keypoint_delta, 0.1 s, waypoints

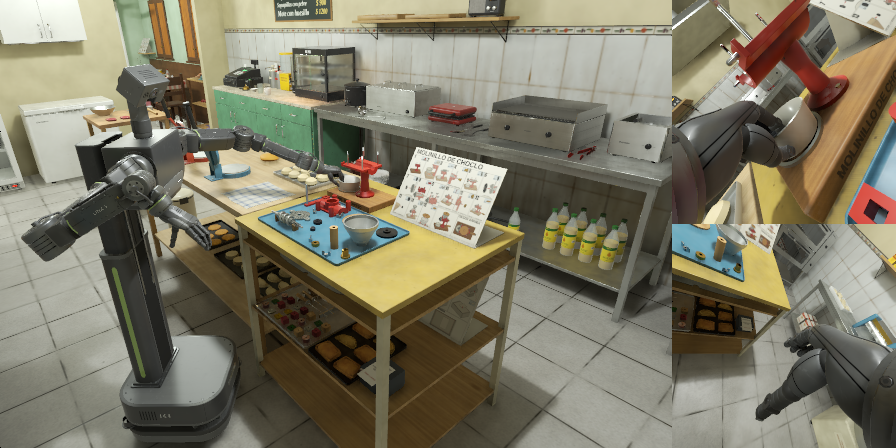R -410 543 1068, 0 100 0, 100 0 -2, 81, tips 13 -10 103, 18 89 104, 3 90 105, -11 90 102, -24 88 86. L -3 705 1966, 39 91 12, -90 40 -18, 0, tips 13 -33 104, 20 -42 105, 5 -44 106, -9 -36 47, -18 -35 42. Base. Camera 765, -1 42 91, 100 3 0

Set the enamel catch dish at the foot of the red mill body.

R499500500501500500501499500 L498500502498501496506497498t503479491i495513493m499512493r500500500l501501501 B500500500
